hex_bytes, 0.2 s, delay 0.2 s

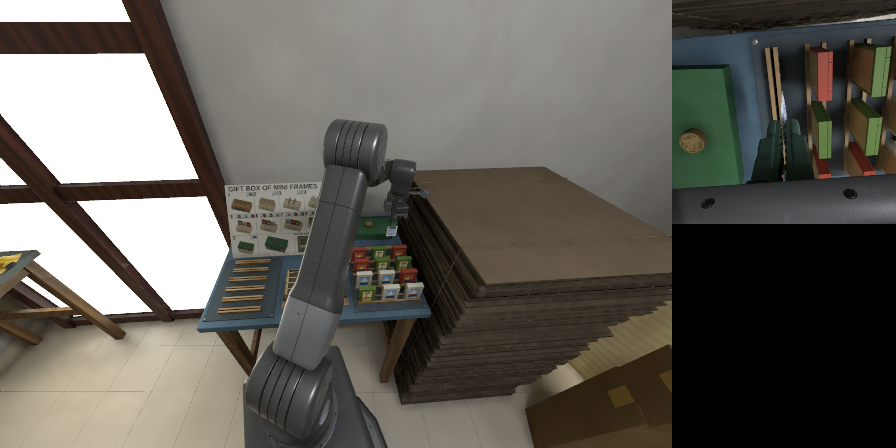R 220 556 672, 0 100 0, 7 0 -100, 3. Base. Camera 1530, 0 63 77, 100 0 0

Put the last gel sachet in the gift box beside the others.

5EA91181D800800800FFF800800800
